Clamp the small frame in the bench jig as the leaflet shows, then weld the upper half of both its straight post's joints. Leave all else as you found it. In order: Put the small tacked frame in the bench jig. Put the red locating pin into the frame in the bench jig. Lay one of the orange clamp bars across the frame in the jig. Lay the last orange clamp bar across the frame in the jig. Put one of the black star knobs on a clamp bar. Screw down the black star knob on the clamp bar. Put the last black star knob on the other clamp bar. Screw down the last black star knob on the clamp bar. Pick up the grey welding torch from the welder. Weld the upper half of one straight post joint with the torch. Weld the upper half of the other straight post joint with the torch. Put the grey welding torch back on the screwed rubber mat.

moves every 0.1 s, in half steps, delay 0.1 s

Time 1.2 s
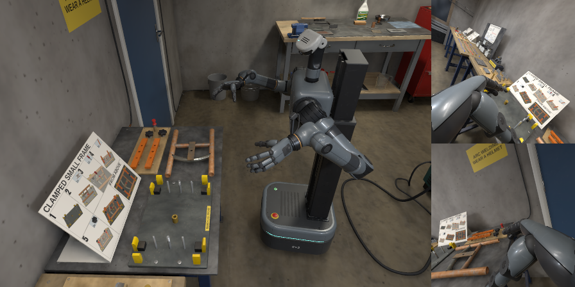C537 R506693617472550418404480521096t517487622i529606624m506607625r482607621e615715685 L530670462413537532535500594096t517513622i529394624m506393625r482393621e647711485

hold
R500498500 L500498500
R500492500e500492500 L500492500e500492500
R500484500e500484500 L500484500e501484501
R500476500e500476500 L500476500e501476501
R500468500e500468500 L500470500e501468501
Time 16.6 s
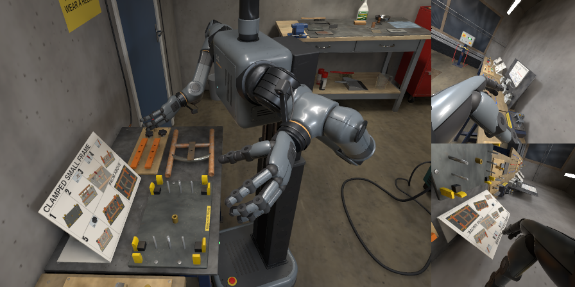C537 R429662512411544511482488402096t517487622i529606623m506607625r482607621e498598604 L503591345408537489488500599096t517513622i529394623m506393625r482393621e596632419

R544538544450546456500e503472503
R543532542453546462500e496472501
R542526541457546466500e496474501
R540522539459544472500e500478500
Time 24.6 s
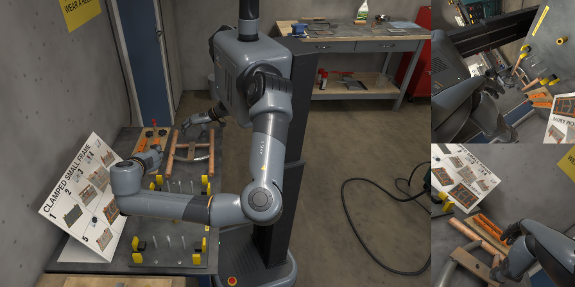C537 R465701538463593503407463500062t517508624i527586625m506586625r484587621e514606602 L434653431444541572418487444080t517501624i528405625m506405625r483405621e523628363

L507532451493484468500
L510526445495480470500
L512522441493478471500
L511520437493478471500
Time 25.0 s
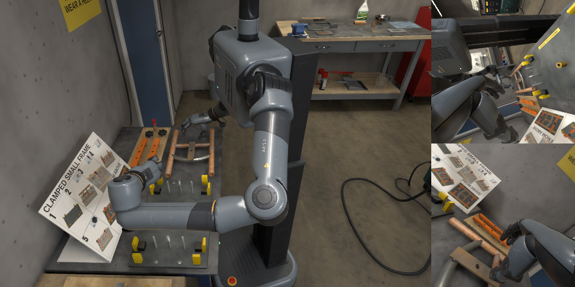C537 R465701538463593503407463500062t517508624i527586625m506586625r484587621e514606602 L436660419446558562426503433080t517501624i528405625m506405625r483405621e526624360

L509520435494478473500
L509520438494478473500
L509520438492476473500
L511518437492476473500
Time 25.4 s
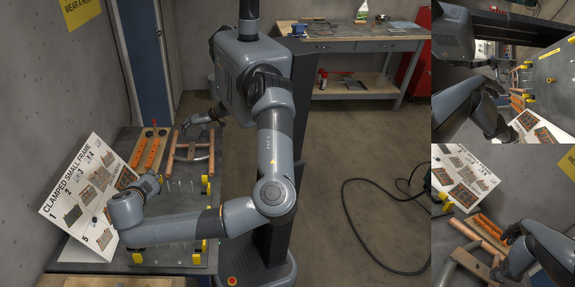C537 R465701538463593503407463500062t517508624i527586625m506586625r484587621e514606602 L438664404450572549441513421080t517501624i528405625m506405625r483405621e529619358

L514514434496476474500
L515510433497474476500
L519506432496472477500
L524502430497472479500
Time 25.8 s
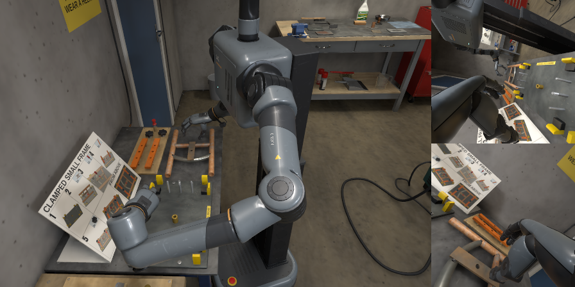C537 R465701538463593503407463500062t517508624i527586625m506586625r484587621e514606602 L442667389457582537461520410080t517501624i528405625m506405625r483405621e533614356

L525500429498470480500
L524498430498470480500
L524498430498470480500
L524500430498470480500
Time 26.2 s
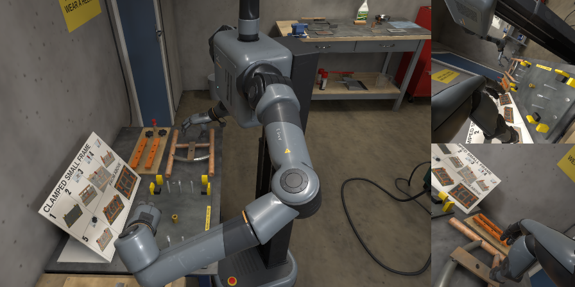C537 R465701538463593503407463500062t517508624i527586625m506586625r484587621e514606602 L447667373463589527486523404080t517501624i528405625m506405625r483405621e539608354

L522500435498472480500
L519500443498476483500
L514498458498482489500
L509500474499488493500
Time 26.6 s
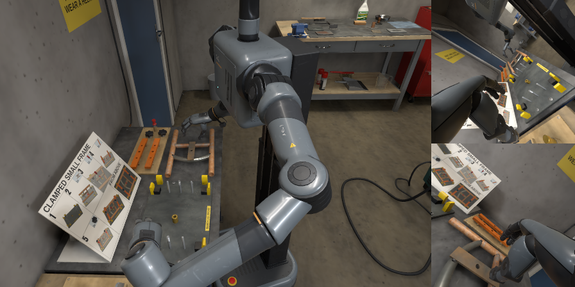C537 R465701538463593503407463500062t517508624i527586625m506586625r484587621e514606602 L451667360470593520507523403080t517501624i528405625m506405625r483405621e542604353

L503500489
hold
hold
R497508500500500497500 L500500500
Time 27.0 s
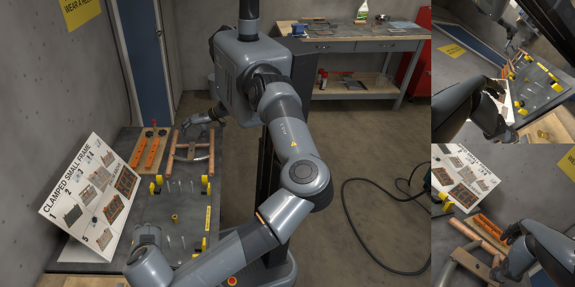C537 R465701538463593503407463500062t517508624i527586625m506586625r484587621e514606602 L452668359471594519509523403080t517501624i528405625m506405625r483405621e542604353

R496520498500500494500
R492536497499498490500
R489550497497498484500
R486556496498498483500
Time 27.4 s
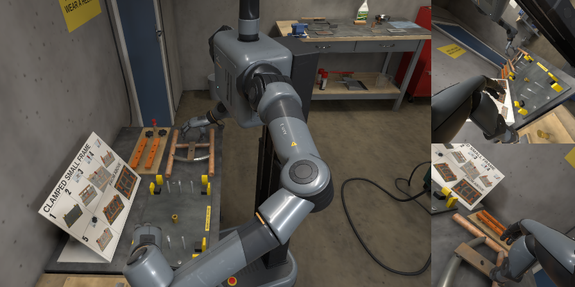C537 R463709538470595502405470499062t517508624i527586625m506586625r484587621e513610601 L452668359471594519509522403080t517501624i528405625m506405625r483405621e542604353

R488556495497498484500
R492550497498498489500
R496542498499498493500
R500534500
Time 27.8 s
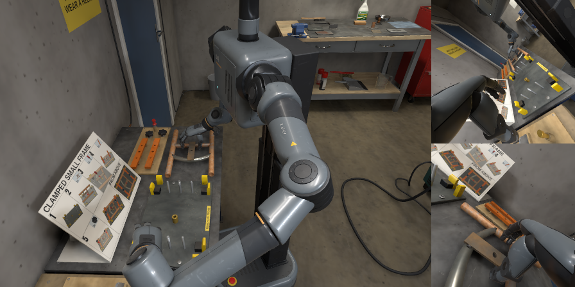C537 R461720537479598500402479498062t517508624i527586625m506586625r484587621e513617599 L452668359471594519509522403080t517501624i528405625m506405625r483405621e542604353

R500526500
R500518500
R499512501
Rt500501500i500497500m500497500r500497500
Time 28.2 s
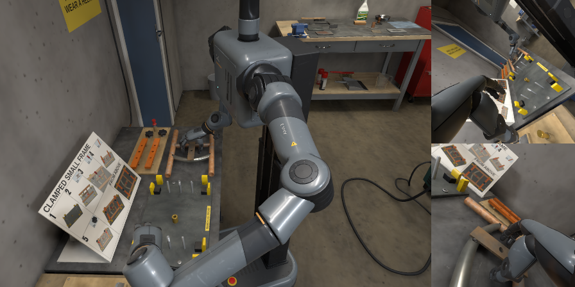C537 R461724537479598500402479498062t516508624i527586625m506586625r484587621e513619598 L452668359471594519509523403080t517501624i528405625m506405625r483405621e542604353

Rt500504500i500495500m500495500r500495500
Rm500495500 L499500501499500499500
Rt501504500i500495500m500495500r500495500
Rt501504500i500495500m500495500r500495500
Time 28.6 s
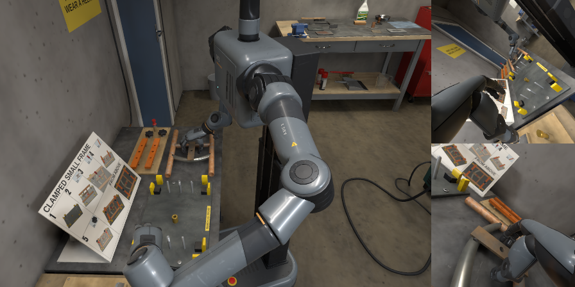C537 R462724537480598500402480498055t516509624i527580625m506581625r484581621e513619598 L452668359471594519509522403080t517501624i528405625m506405625r483405621e542604353

Rt501505500i500495500m500495500r500495500
Ri500495500m500495500r500495500
Rt500505500i500495500m500495500r500495500
Rt500506500i500495500m500495500r500495500
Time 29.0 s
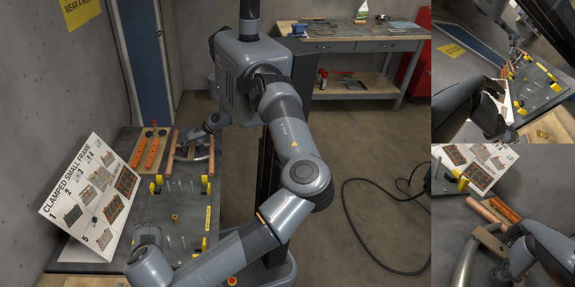C537 R462724537480598500402480498047t516510624i526574625m506574625r485575621e513619598 L452668359471594519509522403080t517501624i528405625m506405625r483405621e542604353

Ri500495500m500495500r500495500
Rt501506500i499495500m500495500r500495500
Rt501506500i499495500m500495500r500495500
Rt501506500i499494500m500495500r500495500
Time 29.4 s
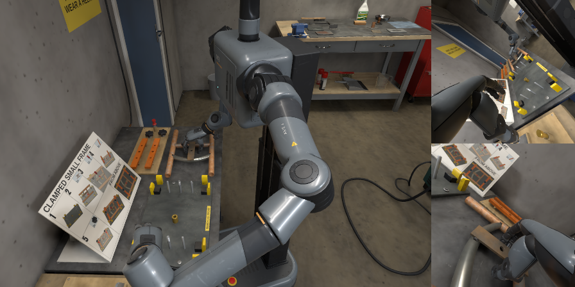C537 R462724537480598500402480498037t517514623i525568625m506568625r485569621e513619598 L452668359471594519509522403080t517501624i528405625m506405625r483405621e542604353

Rt500506500i499494500m500495500r500499500
Rt500506500i500499500m500495500r500501500
Rt500506500m500494499
Rt500506500m500499499
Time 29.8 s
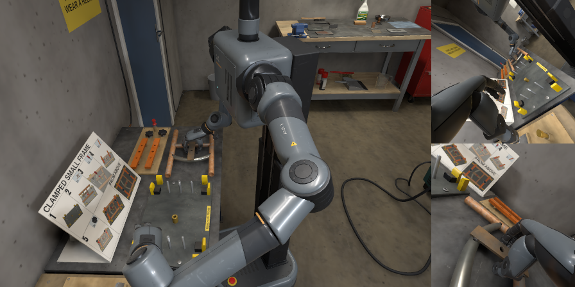C537 R461725537480598500402480498028t517520623i525565625m506562625r485569621e513620598 L452668359471594519509522403080t517501624i528405625m506405625r483405621e542604353

Rt500506500
Rt500506500
Rt500505500
Rt500505500
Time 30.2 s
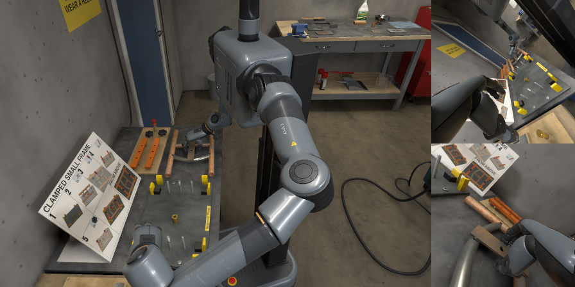C537 R461725537479598500402479498021t517526623i525566625m506563624r485569621e513620598 L452668359471594519509522403080t517501624i528405625m506405625r483405621e542604353

Rt500505500m500501500
Rt500504500
R500500500t501506499i500495499m500499500r500498499
Rt502521493i499486496m500494498r500496499
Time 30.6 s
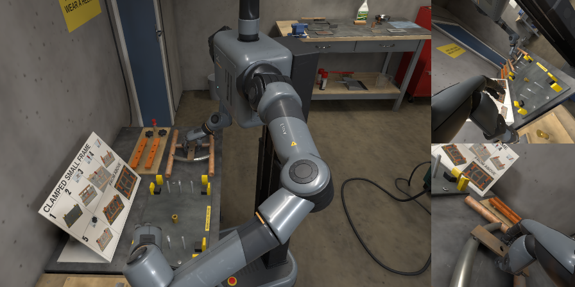C537 R461725537479598500402479498018t517530624i525565625m506564624r486568621e513620598 L452668359471594519509522403080t517501624i528405625m506405625r483405621e542604353

Rt504534484i498479492m500489496r500494498
Rt505536481i498477490m500489495
Rt505533483i498477490r500495499
R500490497500500500500t504527487m500494498r500495499
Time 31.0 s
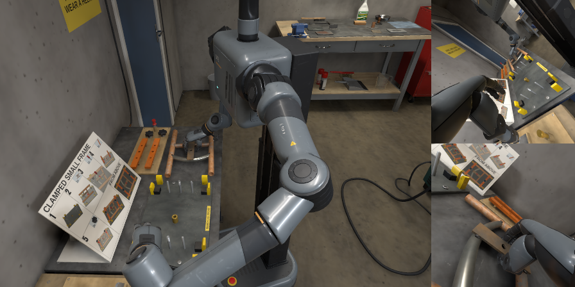C537 R461726537479598500402479498002t517540620i525561623m506557622r486565620e513621597 L452668359471594518509522403080t517501624i528405625m506405625r483405621e542604353

Rr500495499 L501500499
Rr500494499
hold
R501486499
R501478499
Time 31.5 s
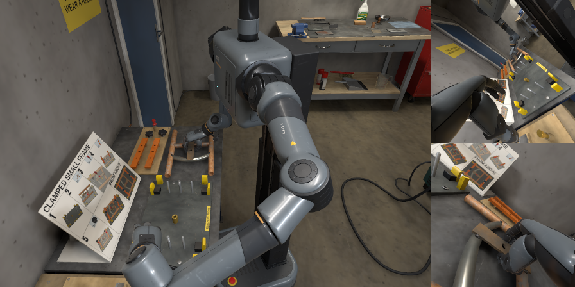C537 R461726537479598500402479498003t516539620i525561623m506557622r486563621e513620597 L452667359471594518509522403080t517501624i528405625m506405625r483405621e542604353

R500464497t505527487r500493498
R500452494e489468515
R502430487e486462515
R504420480e491454516
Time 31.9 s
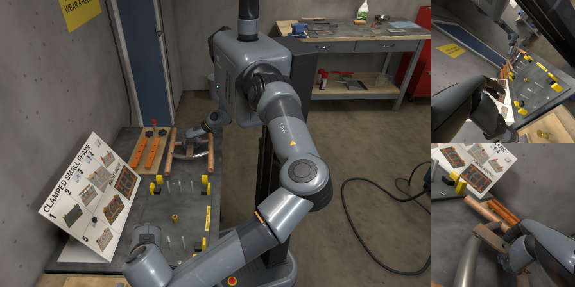C537 R461719536479598500402479498003t517539620i525561623m506557622r486563621e512615600 L452668359471594518509522403080t517501624i528405625m506405625r483405621e542604353

R502418472e492460512
R502420466
R500424457
R499432448500502500500
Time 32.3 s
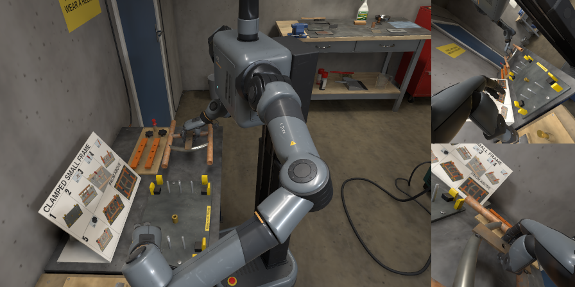C537 R461702530479598500402479498003t517539620i525561623m506556622r486562621e511609602 L452668359471594519509522403080t517501624i528405625m506405625r483405621e542604353

R497446430
R493460417e520578466
R492470408500502500500e517600450
R491476400t504526488r500493497e515610433
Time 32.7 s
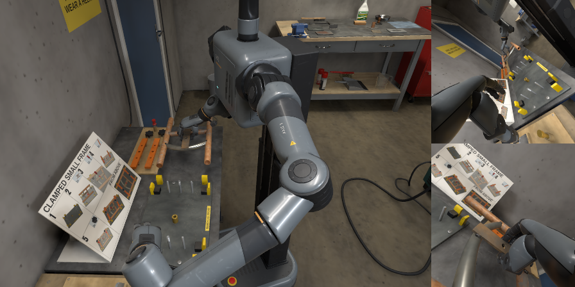C537 R459693514479598500402479500003t517539620i525561623m506556622r486562621e515625595 L452667359471594518509522403080t517501624i528405625m506405625r483405621e542604353

R493482396e509610420
R491482398500500500500e501602411
R491482398500502500500e494590403
R493484399e490576399
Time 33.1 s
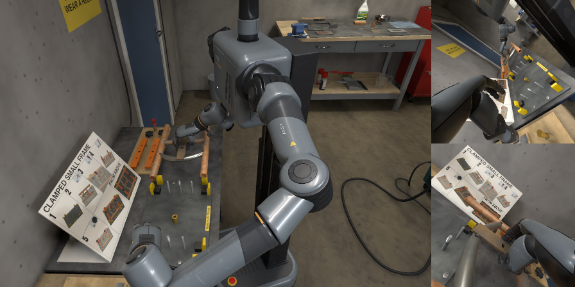C537 R457691492479598501402479501003t517539620i525561623m506556622r486562620e516647575 L452668359471594518509522403080t517501624i528405625m506405625r483405621e542604353

R495488402e489564400
R497490404e486552403
R498494408499502501500e484540407
R498498413
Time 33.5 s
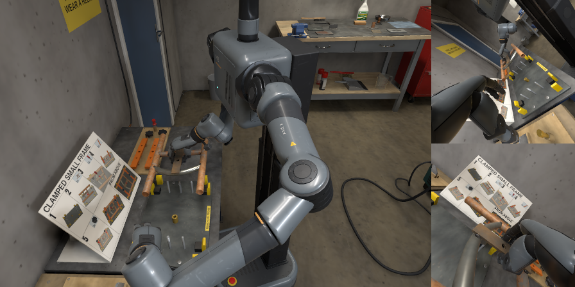C537 R455690470479598501402479502003t517539620i525561623m506556622r486562620e512659554 L452668359471594518509522403080t517501624i528405625m506405625r483405621e542604353

R499502415
R500502416
R502502418
R502502421
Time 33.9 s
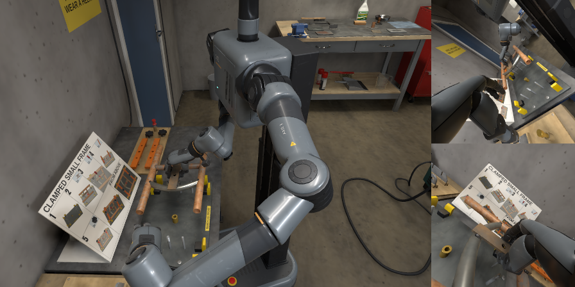C537 R454693451479598502402479503003t517539620i525561623m506556622r486562620e510663535 L452668359471594518509522403080t517501624i528405625m506405625r483405621e542604353

R501502424e481500431
R501500432e468498440
R500498449t503525489i498478491e460498458
R502496466e463498474
